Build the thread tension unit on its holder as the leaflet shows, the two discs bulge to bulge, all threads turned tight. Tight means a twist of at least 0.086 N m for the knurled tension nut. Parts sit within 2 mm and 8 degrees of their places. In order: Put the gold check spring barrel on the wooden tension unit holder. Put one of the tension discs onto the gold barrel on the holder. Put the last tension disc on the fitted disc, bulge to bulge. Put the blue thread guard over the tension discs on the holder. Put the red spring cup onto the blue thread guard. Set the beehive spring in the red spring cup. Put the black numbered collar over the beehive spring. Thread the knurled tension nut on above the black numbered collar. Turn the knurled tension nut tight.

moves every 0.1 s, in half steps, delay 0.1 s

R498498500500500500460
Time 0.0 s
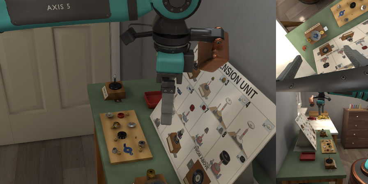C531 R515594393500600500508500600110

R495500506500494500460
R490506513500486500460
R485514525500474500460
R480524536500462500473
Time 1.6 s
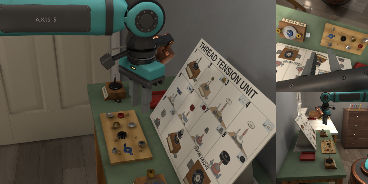C531 R501613421500600499432501573028

R467540561502450500500
R467540561500450500500
R467540561500450500500
R467542561500450500500
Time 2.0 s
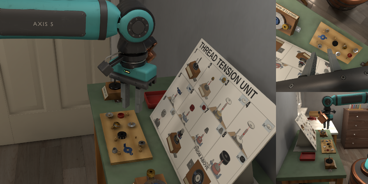C531 R496620430500600499415500552028

R467540561502450500500
R467540561502450500500
R470536555502450500500
R472534551502452500500
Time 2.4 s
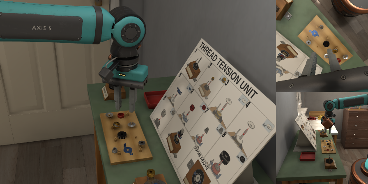C531 R491627440500600500404500527028

R477526542500454500500
R482520532500460500500
R488512519500472500500
R493506509502484500500
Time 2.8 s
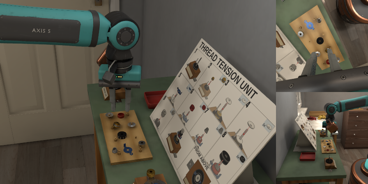C531 R488631447500600499400500503028

hold
hold
hold
hold
hold
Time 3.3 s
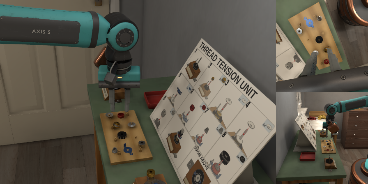C531 R487632448500600500400500498028

hold
R496494498
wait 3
R498498500498500500500
R498504502496506502500
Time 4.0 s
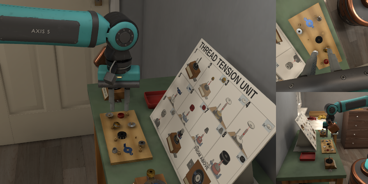C531 R487632448500600500400500498028

R499510506491514505500
R499518510485524510500
R500524516480532514500
R500530520478536518500
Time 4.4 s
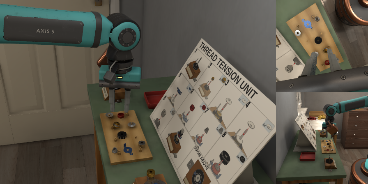C531 R487634449497600495400497506028

R499532524478536518500
R499534524480536520500
R499532524482538520500
R498528522483538522500
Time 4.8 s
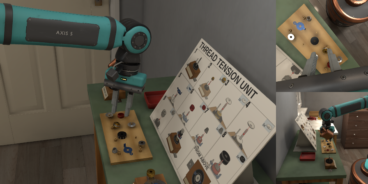C531 R488639453485598485404489527028

R496522518483538522500
R496516514486532521500
R497512510488528519500
hold
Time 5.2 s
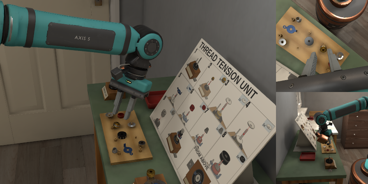C531 R487643456470594481413482546028

R496502502
hold
hold
hold
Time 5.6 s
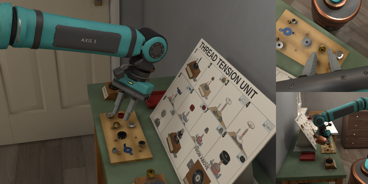C531 R487644456465592481417479551028

hold
R496506498
R492516495498500500500
R487526492
R485530490498500502500
R487526492498500502500
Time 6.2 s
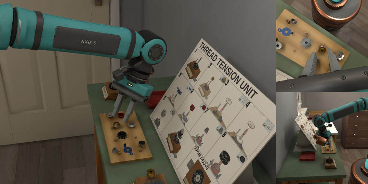C531 R487646456465592480417479552028

R491520493
R492512495
hold
hold
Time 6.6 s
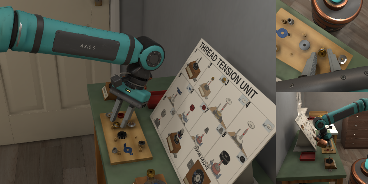C531 R485650455464591479417479552028

hold
R498498500500500500489
hold
hold
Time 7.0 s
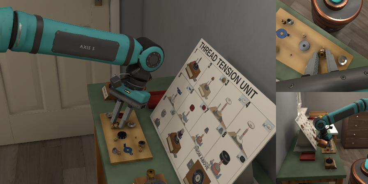C531 R485650455464591479417479552020

hold
R498498498500500500497
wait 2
R506480503500498498500
R513462510502494496500
R517440532505486489500
R516428556510480483500
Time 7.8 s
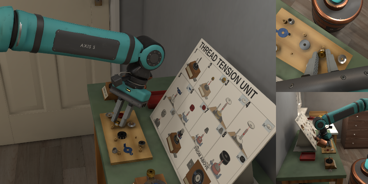C531 R486648455465591479416480551020

R506428587514474479500
R496438610516472480500
R484450625518470480500
R479458632518470480500
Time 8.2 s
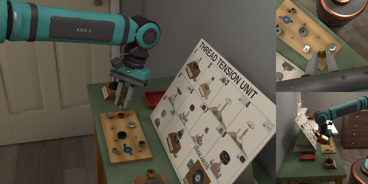C531 R487638467476595481409485539020

R475462636520470480500
R474466638520470482500
R473478634522470482500
R474488628522470484500
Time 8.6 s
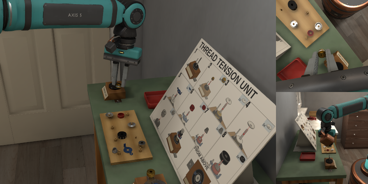C531 R484632491490599488402493520020

R478500606522474486500
R483506583517478488500
R490506549513486493500
R493504523
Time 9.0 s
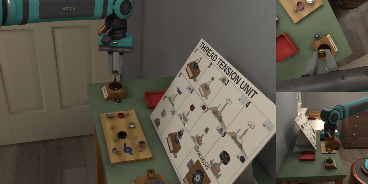C531 R481631506498600497400498507020

R497500508504496498500
hold
hold
hold
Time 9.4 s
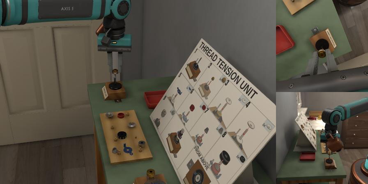C531 R480632510500600500400500503020

R496502498500500502500
R496506498
R496510498500500504500
R496510498
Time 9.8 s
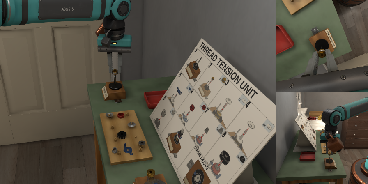C531 R480633510499600500400499503020

R498510498
R498512498
R498518498
R498526498
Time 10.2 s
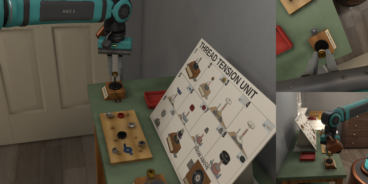C531 R480635509498600500400498503020

R498532500
R498534500
R498536500
R498534498
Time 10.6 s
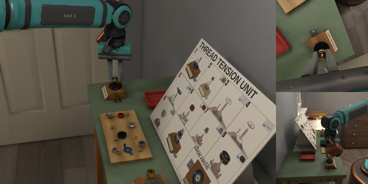C531 R480641510498600500400498503020

R498524498
R498516498
hold
hold
